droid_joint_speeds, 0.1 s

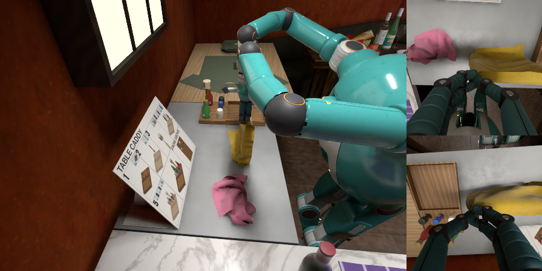R joints 107 76 -80 112 107 -88 -32, 436 -227 231, 0 1 -100, 0 100 1, 0, tips 0 -8 145, 12 4 147, -12 -3 145. L joints 108 35 -69 93 -81 96 -9, 436 -16 232, 0 0 -100, -1 -100 0, 0, tips 0 7 145, 12 -2 146, -12 -3 146. Torso joints 462. Base. Camera 484 718 711, 11 -78 -61, -99 -11 -4

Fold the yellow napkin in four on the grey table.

[-0.29, 0.13, -0.21, 0.53, -0.30, 0.41, 0.28, 1.00, 0.000, 0.000, 0.000, 0.000, 0.000, 0.000, 0.000, 0.000, 0.000, -0.21, 0.03, -0.30, 0.50, -0.15, -0.38, 0.36, 1.00, 0.000, 0.000, 0.000, 0.000, 0.000, 0.000, 0.000, 0.000, 0.000, 0.016, 0.000, 0.000, 0.00]
